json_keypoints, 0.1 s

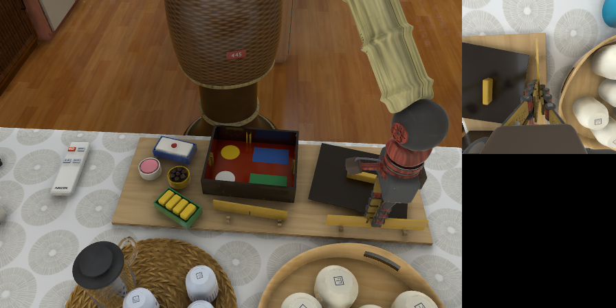R 803 182 66, 0 0 -100, 96 -28 0, 3. Camera 1172 -175 792, -64 9 -76, 19 98 -4
{"arm": {"points": [802.3, 181.5, 185.9, 791.8, 184.9, 65.9, 813.4, 178.5, 65.9]}}

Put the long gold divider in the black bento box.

{"arm": {"points": [784.9, 164.0, 229.8, 775.2, 168.0, 109.8, 794.6, 162.1, 109.8]}}
